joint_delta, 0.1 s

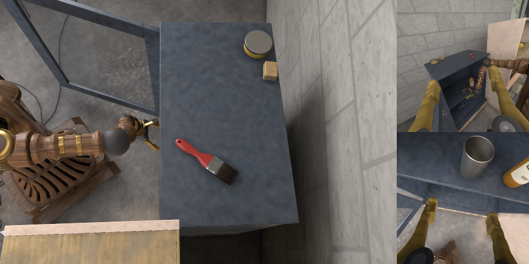R joints 87 34 36 93 -142 -53 -43, 493 -345 90, 42 -36 -83, -64 -77 0, 100. L joints 148 64 60 117 -1 -30 130, 401 109 726, 25 -96 -12, -95 -27 14, 100. Torso joints 305. Camera 262 -775 1492, 27 22 -94, 76 -64 7

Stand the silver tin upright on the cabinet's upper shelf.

done
